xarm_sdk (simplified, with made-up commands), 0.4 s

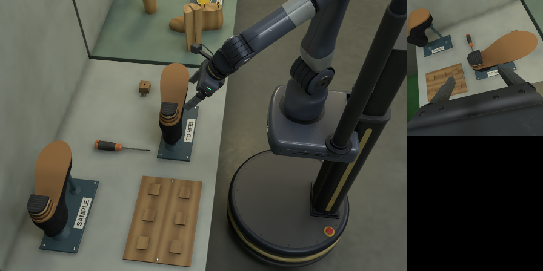R 437 175 1120, 58 0 -81, -1 -100 0, 100. Base. Camera 291 1036 2067, 7 -60 -80, -99 -13 0
arm.set_servo_cartesian([437.2, 175.2, 1120.3, -179.7, -35.6, -0.5])
arm.set_gripper_position(773)
base.move(0.0, 0.0, 0.0)

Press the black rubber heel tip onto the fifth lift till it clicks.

finish()
